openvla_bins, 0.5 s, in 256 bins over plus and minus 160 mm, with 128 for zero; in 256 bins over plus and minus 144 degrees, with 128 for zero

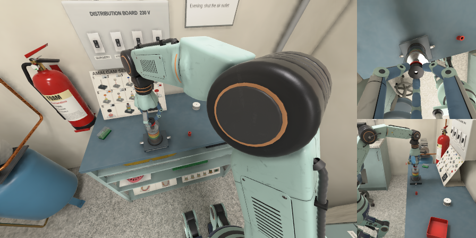R -126 1 542, -1 70 72, 83 40 -38, 33, tips 0 -24 147, 20 11 147, -23 13 147. Base. Head -11 46. Camera 573, 0 -70 -72

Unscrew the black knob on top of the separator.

128 128 128 128 90 89 27 128 139 124 119 123 123 141 121 123 128 128 128 128 128
